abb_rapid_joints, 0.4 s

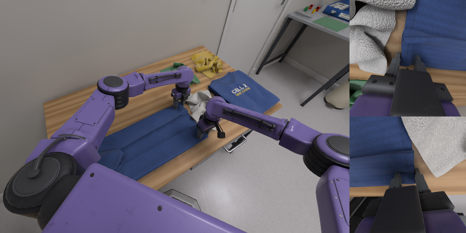R joints 83 13 73 80 -63 -82 36, 475 16 835, -9 7 -99, 81 -58 -12, 39. L joints 80 23 79 55 -61 -95 -64, 606 198 835, -10 7 -99, -81 57 12, 39. Torso joints 781. Base. Head 22 56. Camera 116 26 1485, 52 21 -83, 37 -93 0
T_ROB_R: MoveAbsJ [83.1,12.8,73.2,80.5,-63.4,-82.2,36.3], vmax, fine, tool0;
T_ROB_R: g_MoveTo 38.8;
T_ROB_L: MoveAbsJ [79.9,23.1,79.0,55.3,-60.9,-94.7,-63.6], vmax, fine, tool0;
T_ROB_L: g_MoveTo 38.5;
Set_torso [781.2];
Set_base [0.0,0.0,0.0];
Set_head [21.9,56.1];

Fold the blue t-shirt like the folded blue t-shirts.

T_ROB_R: MoveAbsJ [81.9,13.0,74.3,79.6,-60.8,-81.9,34.0], vmax, fine, tool0;
T_ROB_R: g_MoveTo 25.2;
T_ROB_L: MoveAbsJ [79.8,21.5,78.0,52.6,-58.1,-98.8,-63.0], vmax, fine, tool0;
T_ROB_L: g_MoveTo 25.8;
Set_base [-0.1,0.0,0.0];
